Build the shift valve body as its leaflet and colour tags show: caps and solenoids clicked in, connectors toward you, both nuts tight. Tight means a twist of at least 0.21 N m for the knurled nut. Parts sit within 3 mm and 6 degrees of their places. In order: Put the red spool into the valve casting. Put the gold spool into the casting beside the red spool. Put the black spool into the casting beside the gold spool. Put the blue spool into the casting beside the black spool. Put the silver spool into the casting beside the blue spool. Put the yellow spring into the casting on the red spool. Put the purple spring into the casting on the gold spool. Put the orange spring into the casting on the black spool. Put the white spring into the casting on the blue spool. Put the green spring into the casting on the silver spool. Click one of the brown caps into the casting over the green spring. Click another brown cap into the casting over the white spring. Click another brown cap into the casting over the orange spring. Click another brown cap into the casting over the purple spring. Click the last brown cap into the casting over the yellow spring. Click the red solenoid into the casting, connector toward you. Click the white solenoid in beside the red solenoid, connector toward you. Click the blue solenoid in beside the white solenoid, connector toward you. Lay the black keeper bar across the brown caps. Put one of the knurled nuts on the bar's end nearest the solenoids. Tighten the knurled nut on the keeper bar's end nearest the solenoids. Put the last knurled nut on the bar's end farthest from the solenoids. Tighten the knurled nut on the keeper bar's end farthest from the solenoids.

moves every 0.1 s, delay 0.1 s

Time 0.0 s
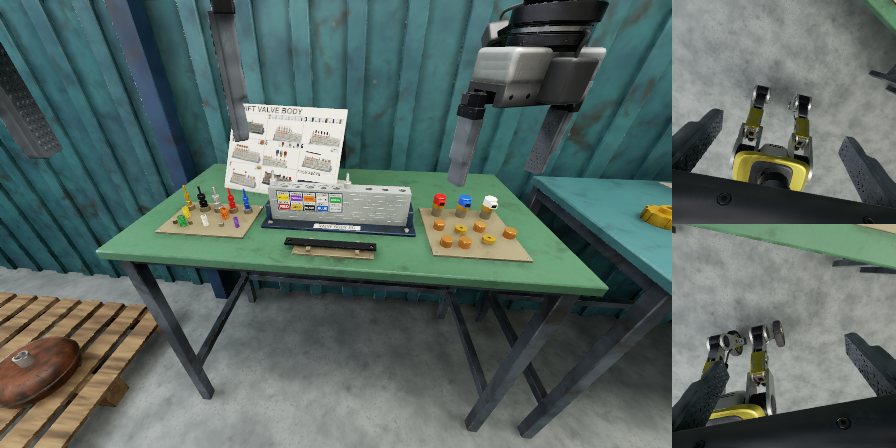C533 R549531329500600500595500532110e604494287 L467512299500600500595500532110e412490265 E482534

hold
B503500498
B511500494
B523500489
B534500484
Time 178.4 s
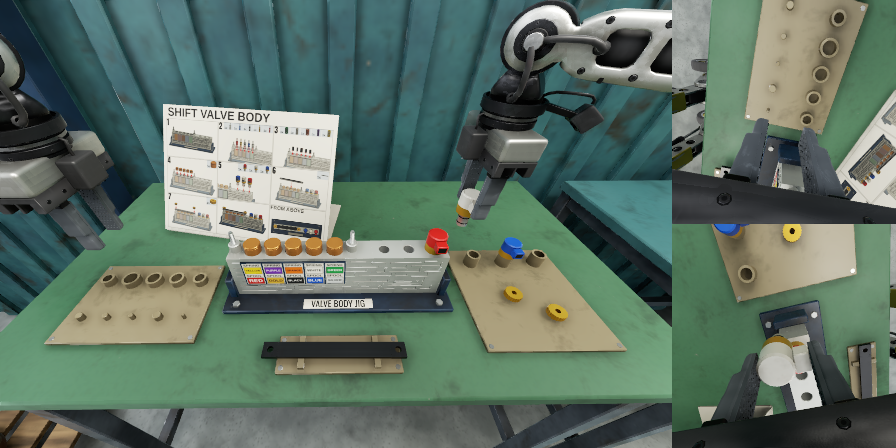C540 R550560337500600500502500400044e607510291 L418562320500600501498499600031e381510258 E492540

R461497492e478489515
R469499494e482490511
R479502496
R487505498
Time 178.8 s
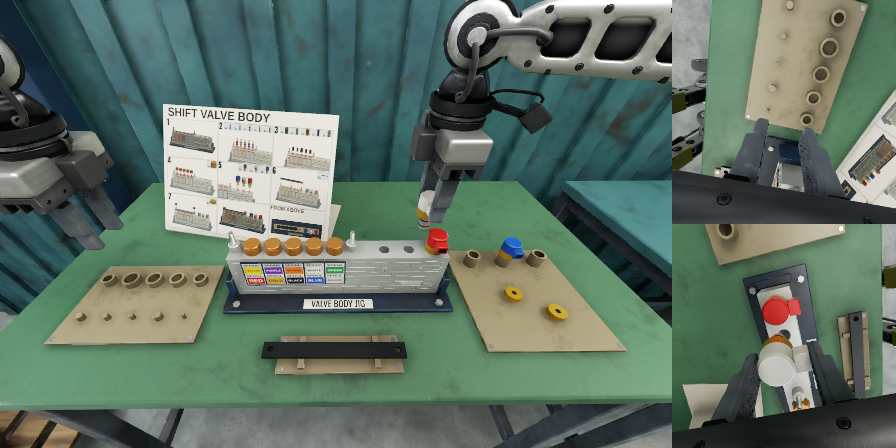C540 R534559334500600500502500400044e598505298 L418562320500600501498499600031e381510258 E492540

R494511499
R498517500
R500518500
R500515500
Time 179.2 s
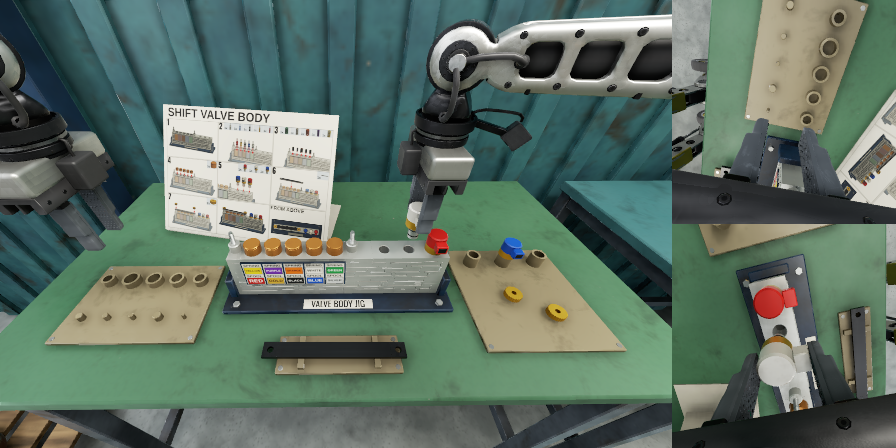C540 R532565334500600500502500400044e595506300 L418562320500600501498499600031e381510258 E492540

R500509500
R500503500
hold
hold
R500505499500501500500
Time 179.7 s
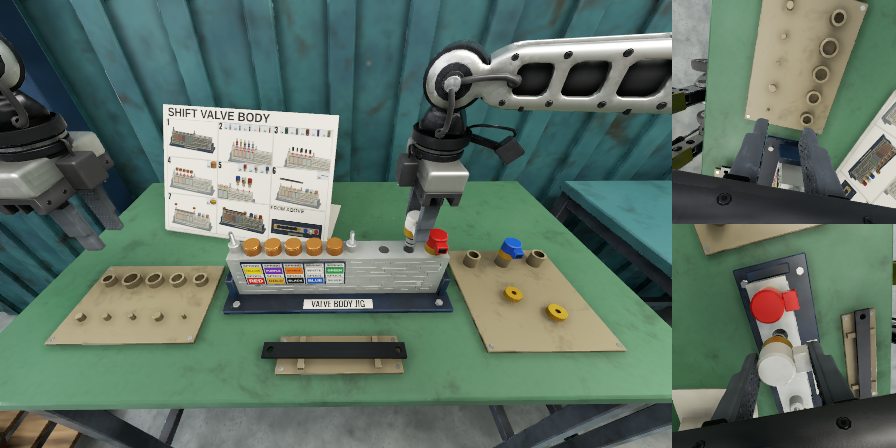C540 R532568334500600500502500400044e596508300 L418562320500600501498499600031e381510258 E492540

R500510499
R500510500
R500508500
R500509500
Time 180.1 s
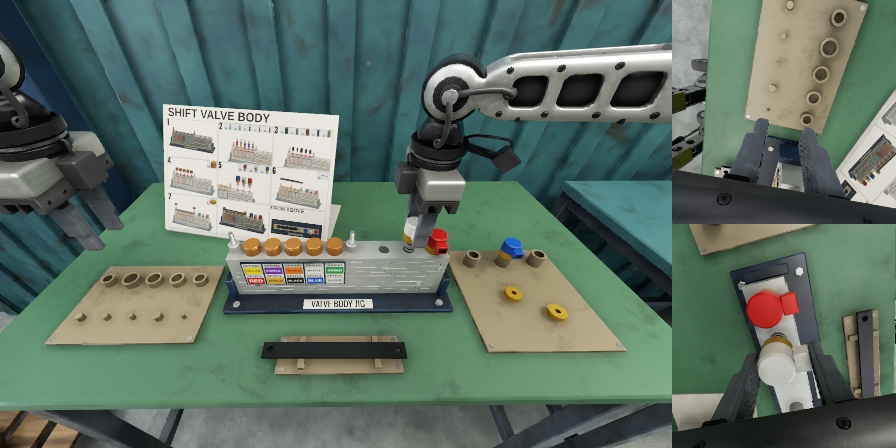C540 R532571333500600500501500400044e596510301 L418562320500600501498499600031e380510258 E492540

R500512500
R500512500
R500511500
R500510500
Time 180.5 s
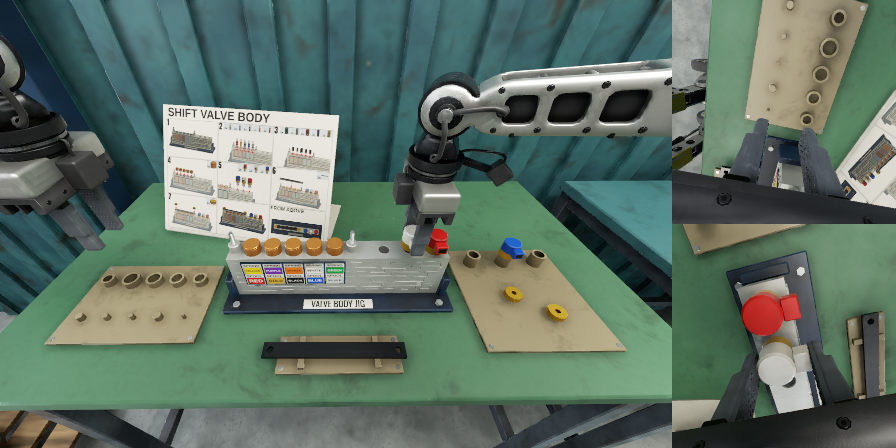C540 R532576333500600500501500400044e596512301 L418562320500600501498499600031e380510258 E492540

R500509500
R500508500
hold
hold
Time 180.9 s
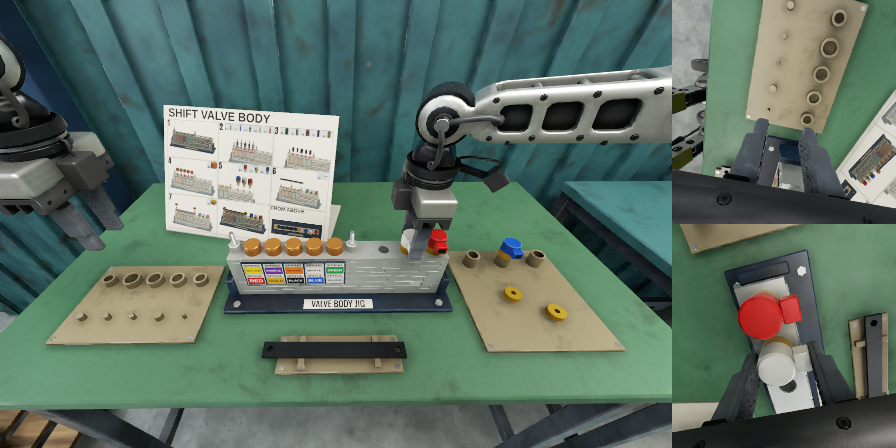C540 R531578334500600500501500400044e596513302 L418562320500600501498499600031e381510258 E492540

R500503500
R500499500
R500498500e499495499
hold
hold
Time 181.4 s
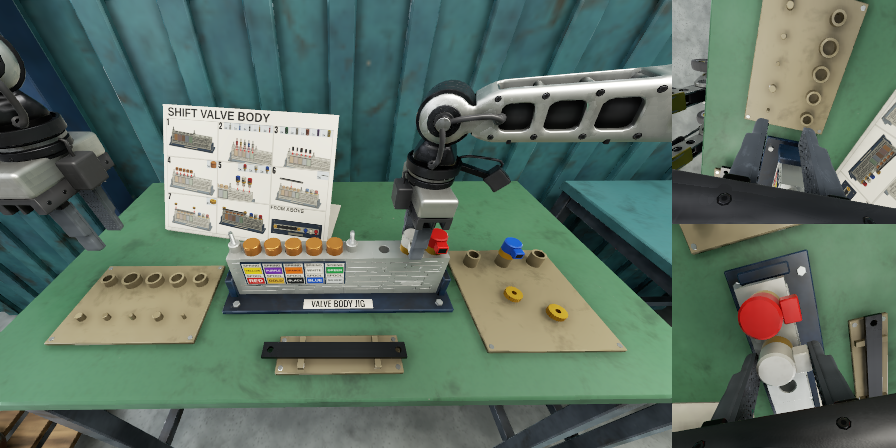C540 R532578333500600500501500400044e595511302 L418562320500600501498499600031e381510258 E492540

hold
R500498500500500500515
R500498500500500500513
hold
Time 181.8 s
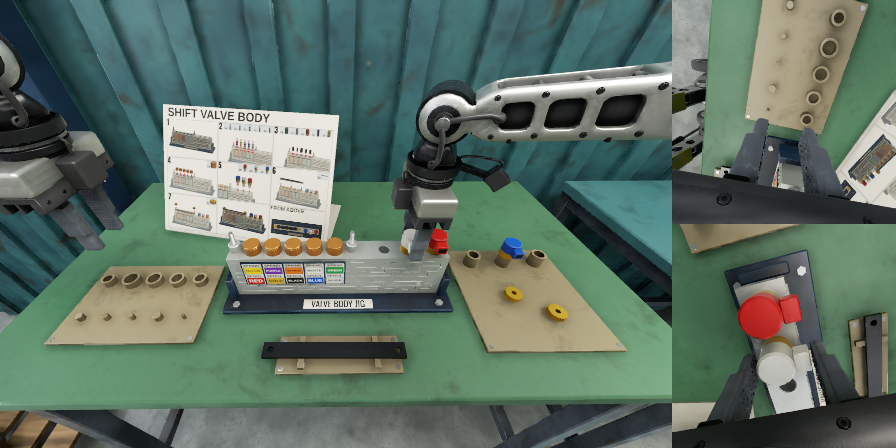C540 R531577334500600501501501400059e595511302 L418562320500600501498499600031e381510258 E492540

hold
R500497500
R500490500
R500485500
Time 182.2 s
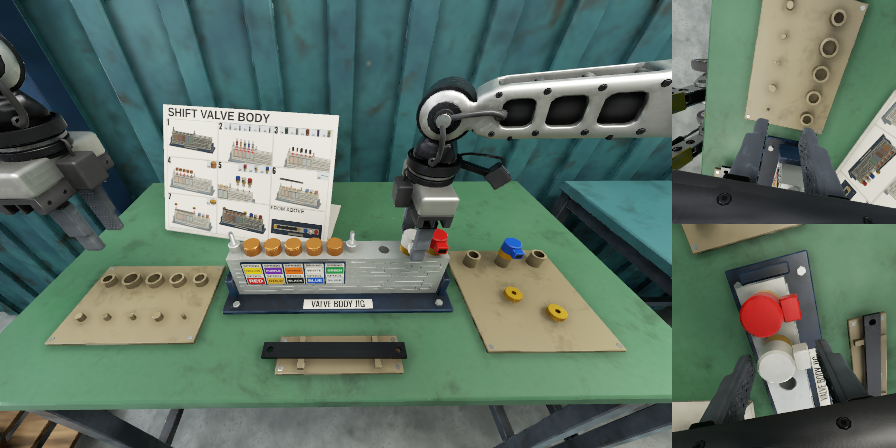C540 R531576333500600500501500400057e595511302 L418562320500600501498499600031e380510258 E492540

R501482500
R504483501
R509487502
R514493503499500500506
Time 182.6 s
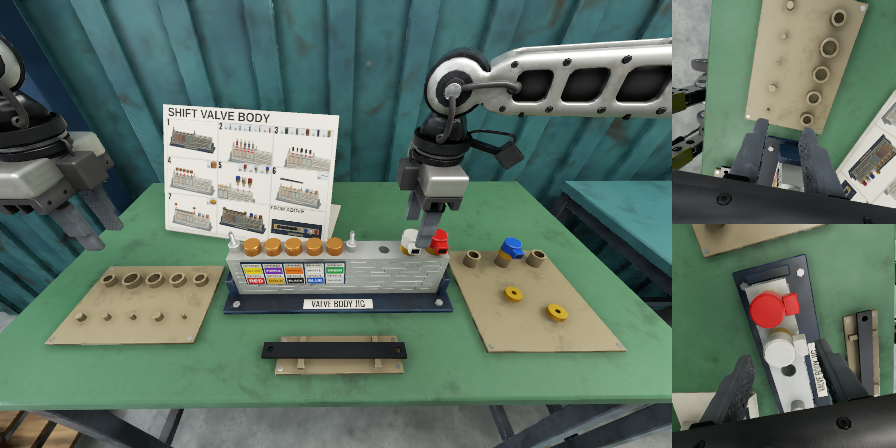C540 R533569334500600500501500400057e596509300 L418562320500600501498499600031e381510258 E492540

R521500505
R528506507
R537510509
R543512510
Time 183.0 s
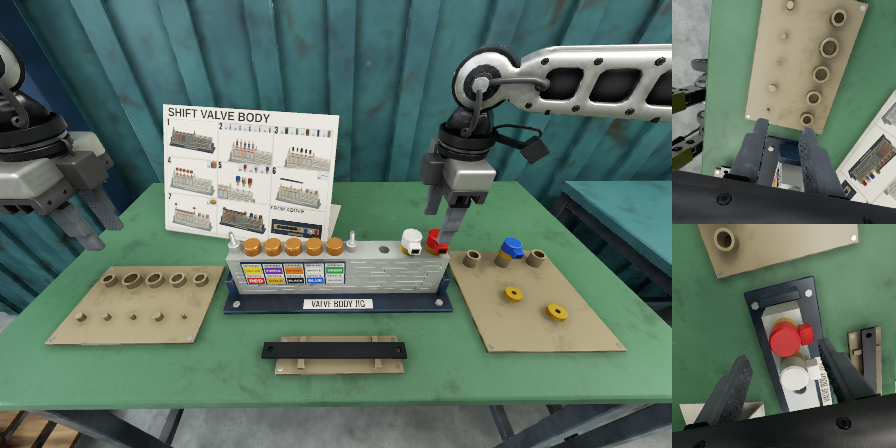C540 R543569336500600500501500400063e602510297 L418562320500600501498499600031e381510258 E492540

R546514511e522511481
R547516511e519510482
R547516511
R547517511
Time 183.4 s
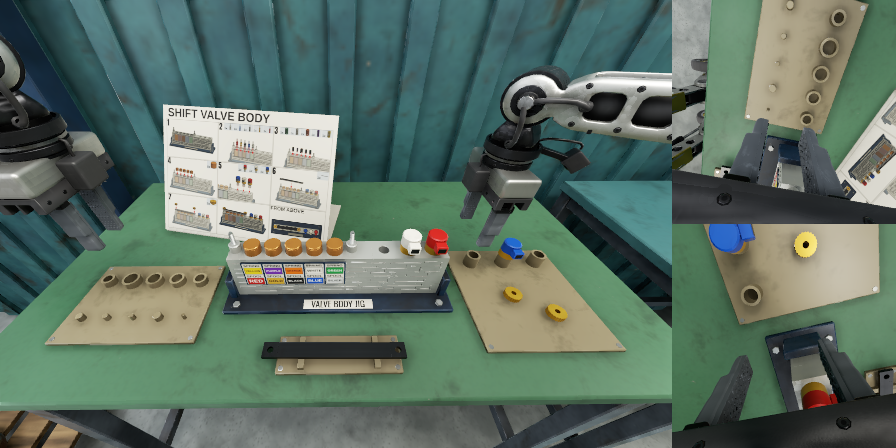C540 R565577342500600499501499400063e612517288 L418562320500600501498499600031e381510258 E492540

R546518511
R543517510
R538514509
R530511507
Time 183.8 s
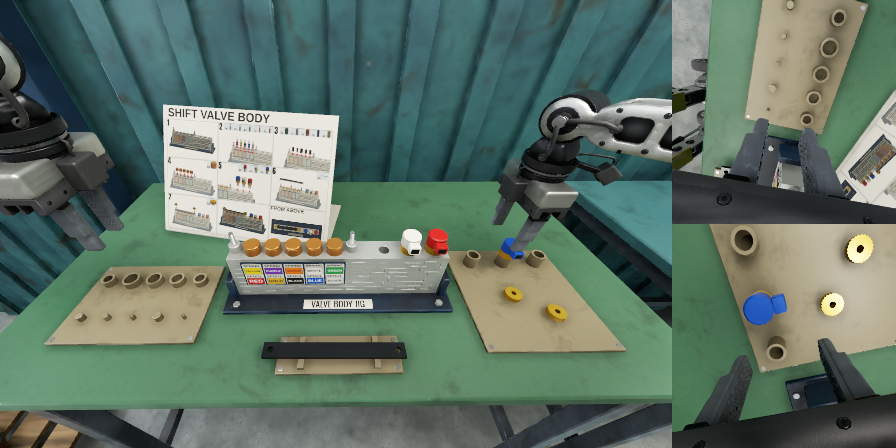C540 R584584346500600499501499400063e617522283 L418562320500600501498499600031e380510258 E492540

R521508505
R512504503
hold
hold
